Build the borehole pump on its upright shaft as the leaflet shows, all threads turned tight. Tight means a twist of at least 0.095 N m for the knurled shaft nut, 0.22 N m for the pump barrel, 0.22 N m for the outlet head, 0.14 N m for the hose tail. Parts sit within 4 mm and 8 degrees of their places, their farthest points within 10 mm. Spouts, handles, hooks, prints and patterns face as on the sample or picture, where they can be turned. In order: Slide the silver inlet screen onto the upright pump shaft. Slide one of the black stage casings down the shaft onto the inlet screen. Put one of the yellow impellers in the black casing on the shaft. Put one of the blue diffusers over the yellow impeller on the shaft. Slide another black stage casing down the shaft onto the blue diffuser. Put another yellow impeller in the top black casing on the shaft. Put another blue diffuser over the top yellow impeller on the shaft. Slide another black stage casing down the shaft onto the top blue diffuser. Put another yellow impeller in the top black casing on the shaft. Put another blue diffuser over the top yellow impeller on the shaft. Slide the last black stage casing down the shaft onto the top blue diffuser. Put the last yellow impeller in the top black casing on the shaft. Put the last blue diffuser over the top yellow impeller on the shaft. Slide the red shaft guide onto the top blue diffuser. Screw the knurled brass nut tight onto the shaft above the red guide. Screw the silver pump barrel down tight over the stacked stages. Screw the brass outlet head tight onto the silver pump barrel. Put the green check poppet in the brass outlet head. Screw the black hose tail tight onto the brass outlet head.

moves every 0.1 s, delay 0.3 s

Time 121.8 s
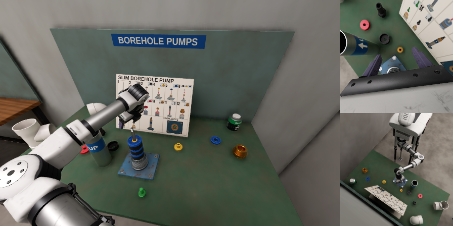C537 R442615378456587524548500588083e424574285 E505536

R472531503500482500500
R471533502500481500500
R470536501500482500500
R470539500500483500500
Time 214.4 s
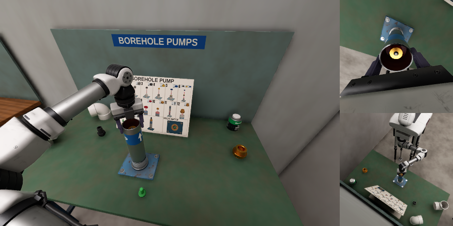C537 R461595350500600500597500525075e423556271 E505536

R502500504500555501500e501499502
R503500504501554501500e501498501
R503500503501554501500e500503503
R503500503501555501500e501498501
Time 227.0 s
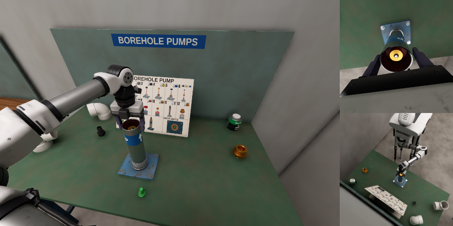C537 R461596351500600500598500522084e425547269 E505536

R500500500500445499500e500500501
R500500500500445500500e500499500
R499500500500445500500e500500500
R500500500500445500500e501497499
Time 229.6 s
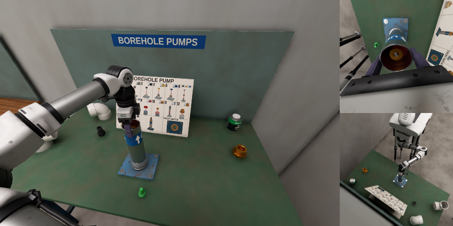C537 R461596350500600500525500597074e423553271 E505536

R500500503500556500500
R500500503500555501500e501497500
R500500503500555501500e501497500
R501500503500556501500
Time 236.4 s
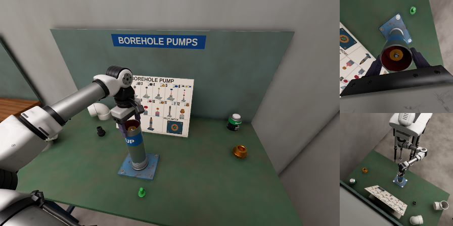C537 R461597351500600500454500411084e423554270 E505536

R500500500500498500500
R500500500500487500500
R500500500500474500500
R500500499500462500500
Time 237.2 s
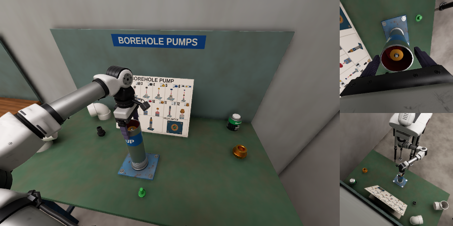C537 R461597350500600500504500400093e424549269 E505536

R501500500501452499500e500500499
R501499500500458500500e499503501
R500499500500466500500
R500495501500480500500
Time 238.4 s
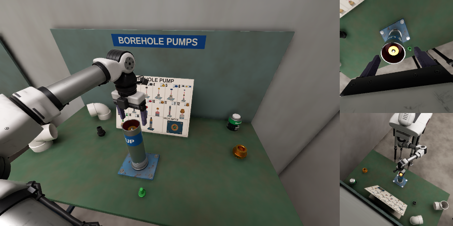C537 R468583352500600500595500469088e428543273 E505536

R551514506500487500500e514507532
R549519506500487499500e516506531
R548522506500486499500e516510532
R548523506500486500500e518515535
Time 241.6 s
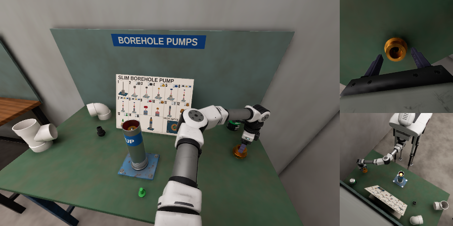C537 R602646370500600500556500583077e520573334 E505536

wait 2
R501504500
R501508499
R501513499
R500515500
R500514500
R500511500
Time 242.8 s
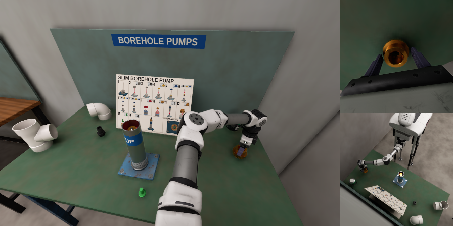C537 R602653370500600500556500583077e521577334 E505536

hold
hold
hold
hold
hold
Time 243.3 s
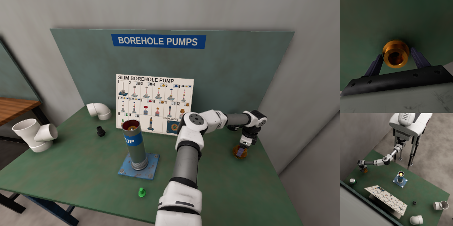C537 R602654370500600500556500583063e521577334 E505536

hold
R500493500
R498485500
R490474499500497499500
R479466497500493499500
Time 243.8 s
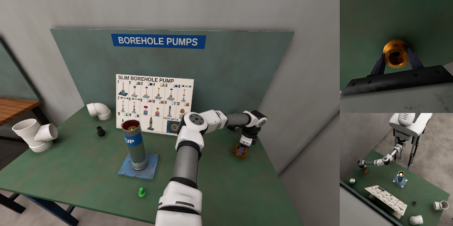C537 R602653370499600500556500583056e521576334 E505536

R466465495500490500500
R457468494500488500500
R453470494500486500500
R452470495500486500500e452481494
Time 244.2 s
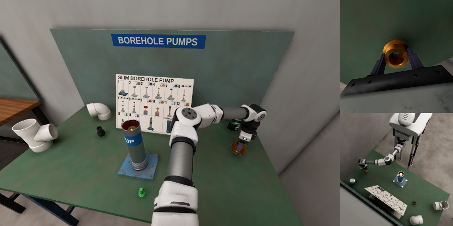C537 R591639368500600500546500589056e511568334 E505536

R452470495499486500500e454482491
R452470494499486500500
R453470494500486500500
R453470494500486500500
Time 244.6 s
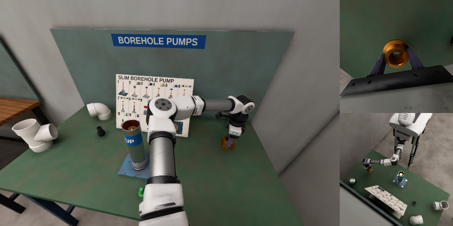C537 R573629366500600500529500596056e490559331 E505536

R452470494500486501500
R452470494499486500500
R453470494499486500500e461492478
R453470494500486500500e461501479
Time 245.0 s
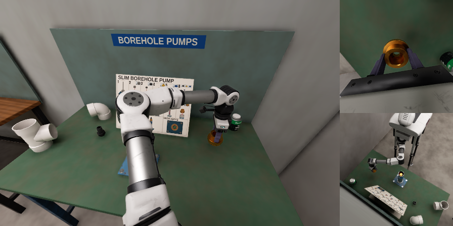C537 R553616363500600501509499600056e472550323 E505536

R452470495500486500500
R452470495500486500500
R453470494500486500500
R453470494500486500500
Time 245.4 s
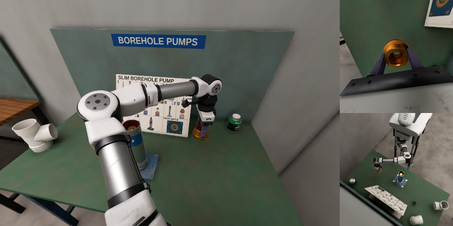C537 R532604360500600500488500599056e456547312 E505536

R453470494499486500500
R453470494500486500500e478491469
R453470494500486500500
R452471494500487500500
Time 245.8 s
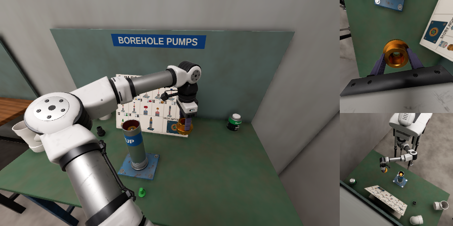C537 R512592357500600500467500594056e444541298 E505536

R451473495500486500500
R450477495500486500500e485498472
R448484494500486500500e483506475
R448491494500487500500e482513478
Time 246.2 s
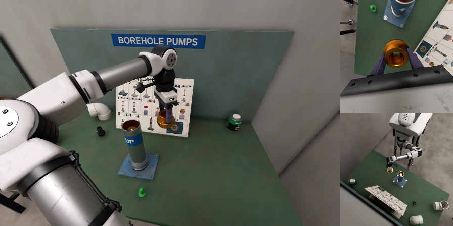C537 R491580354500600500448500586056e436537284 E505536

R452497494500488500500e484514481
R460502495500490500500
R472504497500494500500
R483503498500497501500
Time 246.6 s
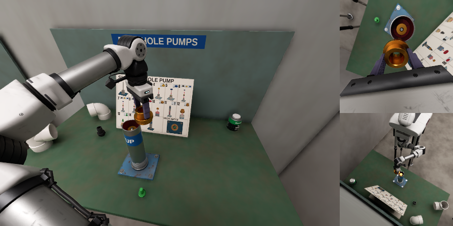C537 R470576351500600500433500574056e429542274 E505536

R493502499
R498500500
hold
hold
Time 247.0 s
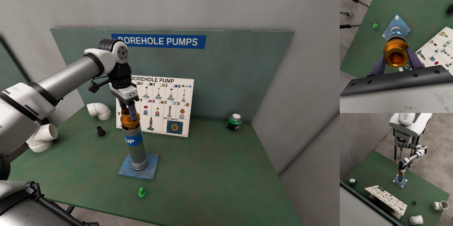C537 R461578350500600500428499570056e427543270 E505536

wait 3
R500501499
R500504498
R500506498
R500506499
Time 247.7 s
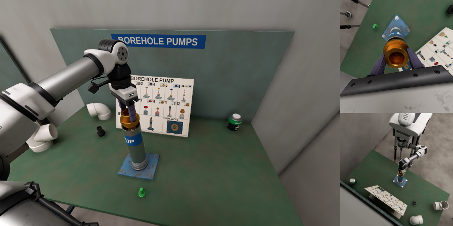C537 R461579350500600500428499570056e427543270 E505536

R500505500
R500503500
R500501499500500499500
R500500499
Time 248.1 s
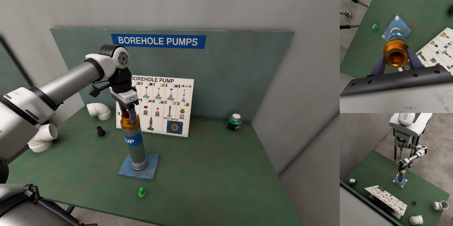C537 R461582350499600500428499570057e426545269 E505536

hold
hold
R501500500500515501500
R501500500500530501500
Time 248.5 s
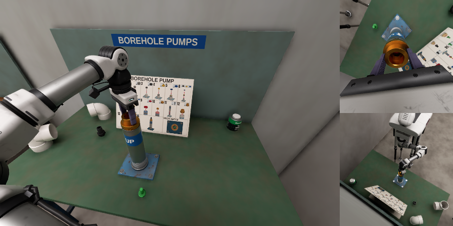C537 R461582350501600500428500570056e426545269 E505536

R501500500500543501500
R501500500500551501500e497510504
R501500500500554501500e499505502
R502500500500554501500e499504502
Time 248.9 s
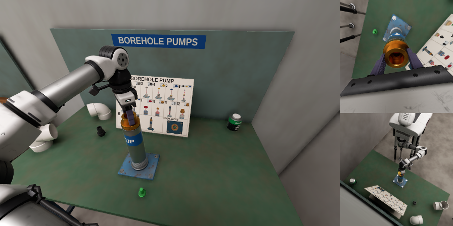C537 R461582350500600500460500591056e425549271 E505536

R502500500500555500500e500500500
R502500499500555500500e500500499
R502500499500555500500e500498498
R502500498500555500500
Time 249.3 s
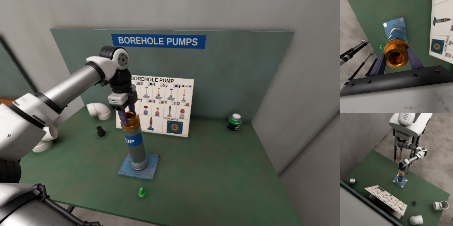C537 R461582351500600500547500588056e425550272 E505536

R502500498500555500500e500499499
R502500498500555500500e500500499
R502500497500554500500e500497497
R502499497500554500500e499501499
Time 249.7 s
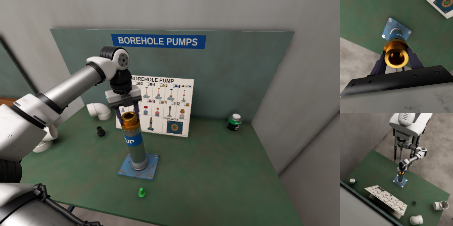C537 R461582351500600500593500536056e425550272 E505536

R502499497500555501500e500500499
R501499497500555501500e500500499
R501499496500555501500e500497497
R500499496500555501500e499500498
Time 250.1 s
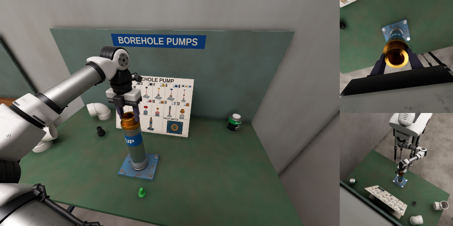C537 R461582351500600500591500458056e425550272 E505536

R500499496500555501500e499502499
R500499497500554501500e500499498
R499499497500554501500e500498498
R499499497501555501500e500496496
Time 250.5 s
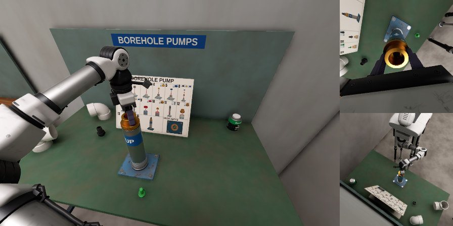C537 R461582350501600500522500402056e425551272 E505536

R499499497501555501500
R499499497501555501500e499499497
R498499498501554501500e499499497
R498499498501554501500e500496496
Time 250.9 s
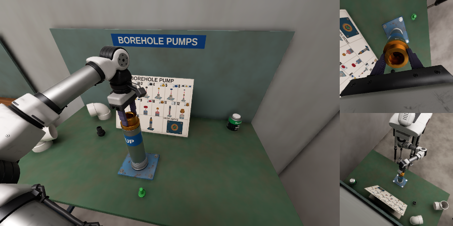C537 R461583350501600499453500411056e424551272 E505536

R498499499501555501500e499501498
R498499499501553500500
R499499499500546500500
R499498499500537500500e499505501
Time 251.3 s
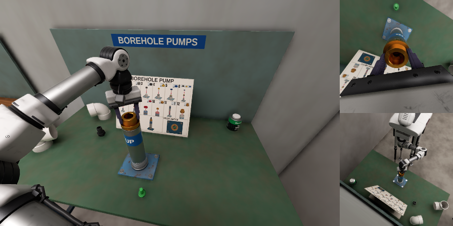C537 R461583350500600500402500482056e424551272 E505536

R499498499500522500500
hold
hold
hold
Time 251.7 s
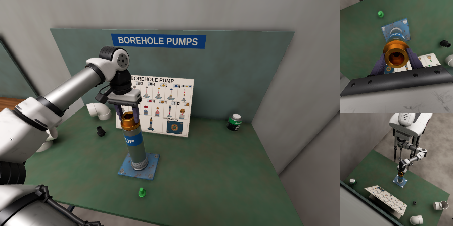C537 R461583350500600500403500526056e424553273 E505536

R499500499500500500511
hold
hold
R500500500
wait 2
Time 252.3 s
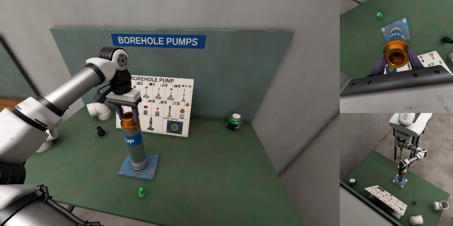C537 R461583350500600500404500527067e424554273 E505536

R500500500500492500500e500494495
R500500499500478500500
R500500499500464500500
R500500500500454500500
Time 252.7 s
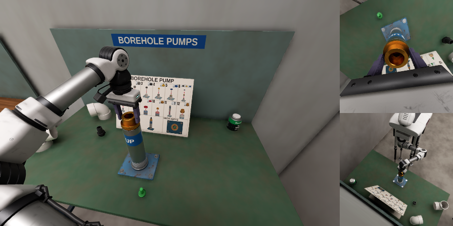C537 R461583350500600500403500526067e424553273 E505536

R501500500501448500500
R501500500500446500500
R501500500500446499500e503492497
R500500501500446499500e501496498
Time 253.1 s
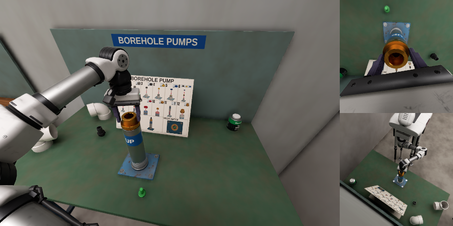C537 R461583350500600500409500459067e425547270 E505536

R500500500500446500500e499502500
R501499500500446500500
R501500501500447500500e500502501
R500499501500446500500e500500500
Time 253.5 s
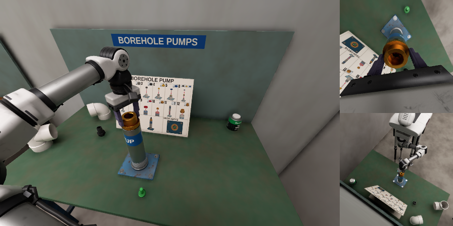C537 R461583350500600500457500410067e426544269 E505536

R500500501501446499500e499503501
R500500500501446500500e500498499
R500501500500446500500e499502501
R500500501500446500500e501498500
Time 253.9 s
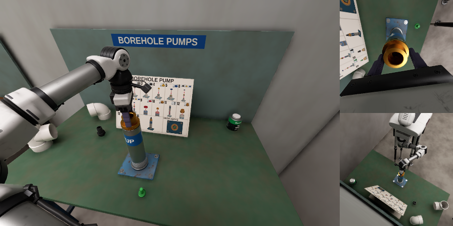C537 R461583350500600500545500411067e426544269 E505536

R500500501500446499500e500502501
R499499500500446499500e500499499
R499500500500446500500e499502501
R500500500500446500500e501498499
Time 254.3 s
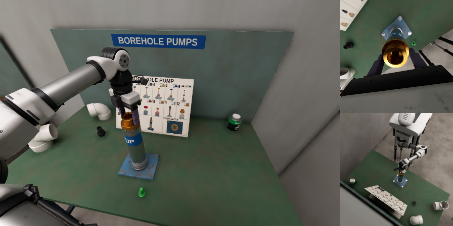C537 R461583350500600500592500461067e426544269 E505536

R500500501500446500500e500501500
R499500500500446500500e500499499
R500500500500446500500e499502500
R499500500500446500500e500498498
